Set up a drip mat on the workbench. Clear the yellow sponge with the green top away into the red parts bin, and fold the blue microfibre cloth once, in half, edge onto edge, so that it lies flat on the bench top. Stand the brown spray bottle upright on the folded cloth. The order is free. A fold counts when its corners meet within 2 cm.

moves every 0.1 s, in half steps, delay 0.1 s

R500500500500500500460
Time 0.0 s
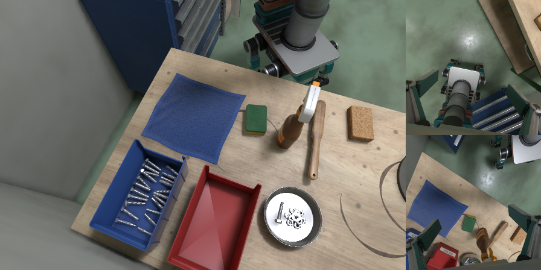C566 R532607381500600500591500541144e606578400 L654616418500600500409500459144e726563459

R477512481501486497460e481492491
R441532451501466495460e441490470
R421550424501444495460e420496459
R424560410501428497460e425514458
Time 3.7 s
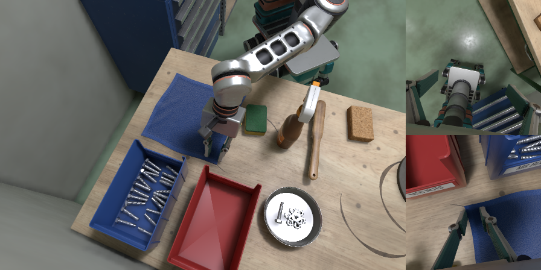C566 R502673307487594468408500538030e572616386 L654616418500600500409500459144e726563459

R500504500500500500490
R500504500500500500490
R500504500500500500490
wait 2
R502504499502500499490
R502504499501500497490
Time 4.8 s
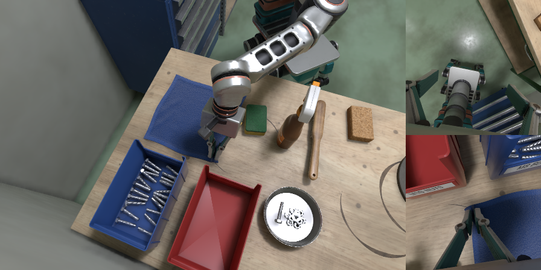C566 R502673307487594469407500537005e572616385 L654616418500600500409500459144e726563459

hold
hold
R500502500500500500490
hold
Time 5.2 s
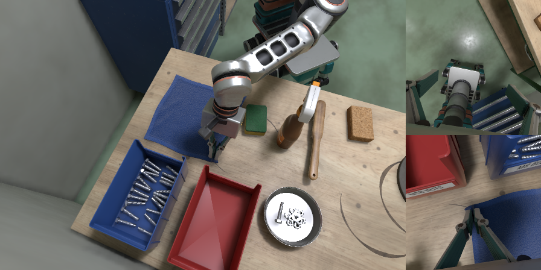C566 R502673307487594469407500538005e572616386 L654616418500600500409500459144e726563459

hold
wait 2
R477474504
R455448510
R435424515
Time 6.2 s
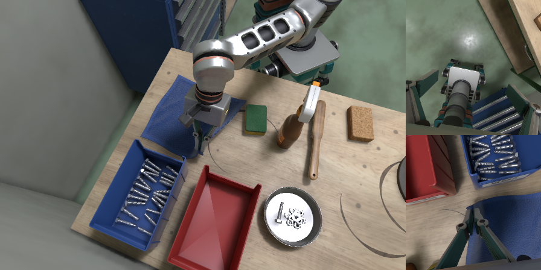C566 R491660310487594469407500538004e564607384 L654616418500600500409500459144e726563459

R431422517
R428440519
R424468521
R429504521
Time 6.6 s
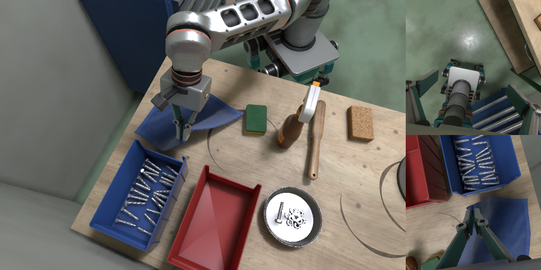C566 R479647313487594469407500538004e554599384 L654616418500600500409500459144e726563459

R436532521
R444550519
R450558518
R450560518
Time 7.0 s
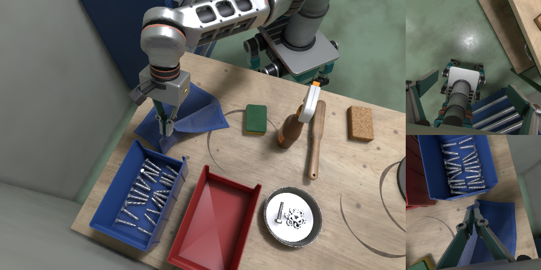C566 R468650317487594469407500538004e545599385 L654616418500600500409500459144e726563459

R451562519
R449562520
R450560518
R450560518
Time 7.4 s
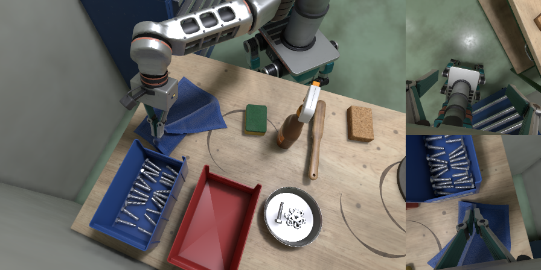C566 R460660320487594469407500538004e539605386 L654616418500600500409500459144e726563459

R452556517
R466540513
hold
R495506503
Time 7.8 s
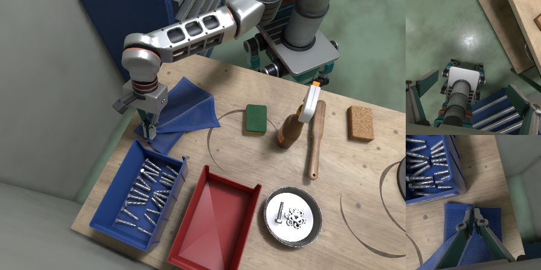C566 R452669323487594469407500538004e531609388 L654616418500600500409500459144e726563459

hold
hold
hold
R492496507
R486490513
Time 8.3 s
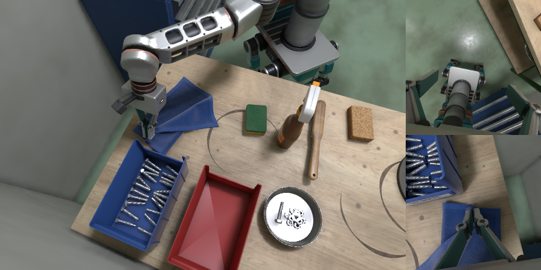C566 R451670323487594469408500538004e531610389 L654616418500600500409500459144e726563459

R479490519
R475494521
R475504521
R477510520
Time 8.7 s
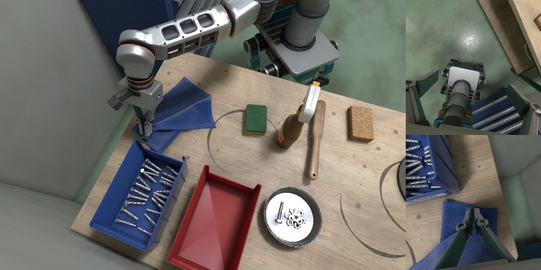C566 R448669326487594468407500538004e530609389 L654616418500600500409500459144e726563459

R483510515
hold
hold
hold
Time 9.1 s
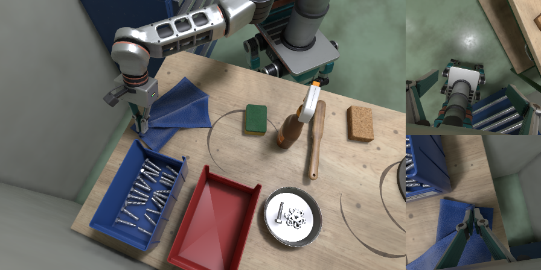C566 R445670328487594469407500538004e528609390 L654616418500600500409500459144e726563459

R500500500500500500536
hold
hold
hold
hold
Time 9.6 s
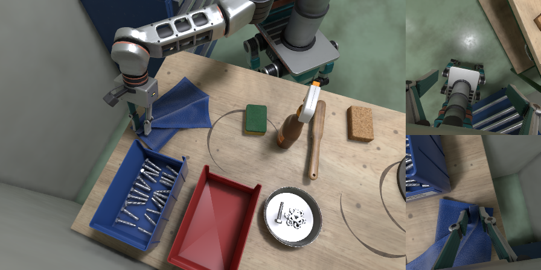C566 R445670328487594469407500538039e528609390 L654616418500600500409500459144e726563459

hold
R500494500
R500466500
R503434501500502500500
R520418498500514496500
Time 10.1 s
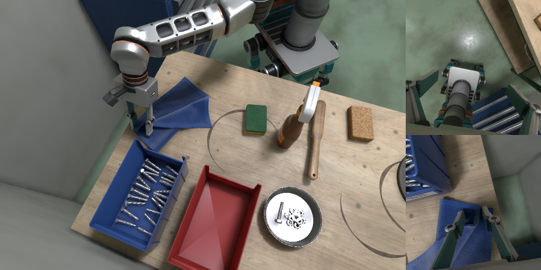C566 R445669328487594468407500538040e528609390 L654616418500600500409500459144e726563459

R541424495501528490500
R565452492503546485500
R579478493505560481500
R592496495506568478500
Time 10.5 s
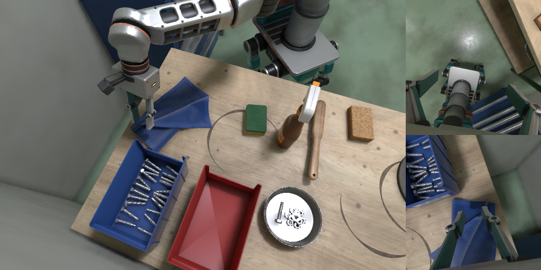C566 R450657328487595470414504550040e532603388 L654616418500600500409500459144e726563459

R598502498507570477500
R603500502510570478500
R604500504513570479500
R606500507516570479500
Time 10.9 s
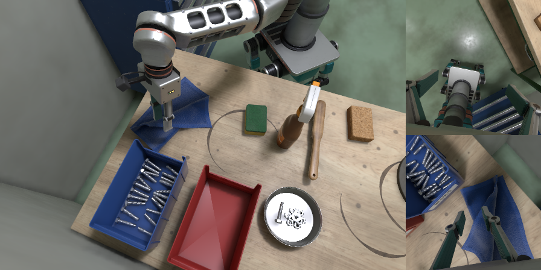C566 R466656327489597478441511580040e545604385 L654616418500600500409500459144e726563459

R609504508520570479500
R609514513523568480500
R605522513523564480500
R575520509519546484500
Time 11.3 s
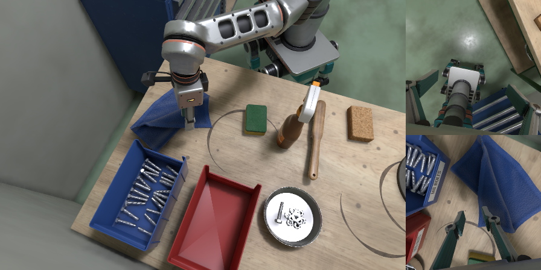C566 R485656328494599492479507597040e555606384 L654616418500600500409500459144e726563459

R540512505
hold
R501502502502502499500
hold
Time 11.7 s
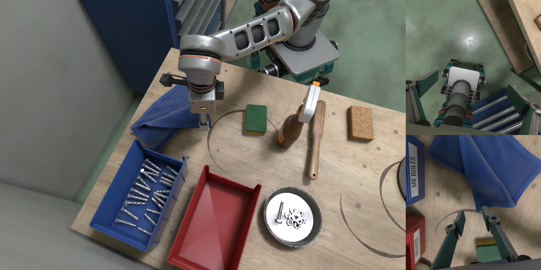C566 R494659329500600500499500600040e557607384 L654616418500600500409500459144e726563459

hold
hold
R500518521500488500490
R503538537500480500500
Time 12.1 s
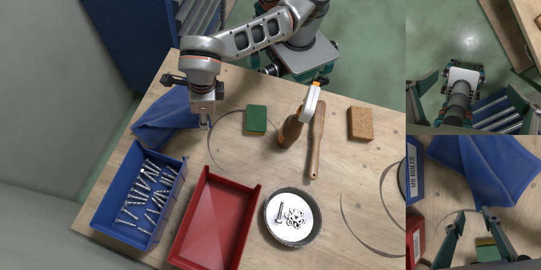C566 R494659329500600500500500600040e557607384 L654616418500600500409500459144e726563459

R505560536500482500500
R505570520
R500566507
R498554501
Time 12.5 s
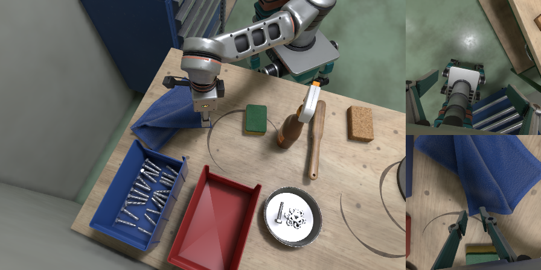C566 R495667334500600500491500600030e562612384 L654616418500600500409500459144e726563459

R500532500
hold
hold
hold
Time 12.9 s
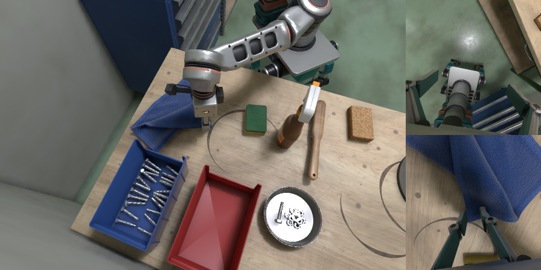C566 R495673335500600500490500600030e562616385 L654616418500600500409500459144e726563459

R500506500
hold
R500506500500500500490
R500506500500500500490
R500506500500500500490
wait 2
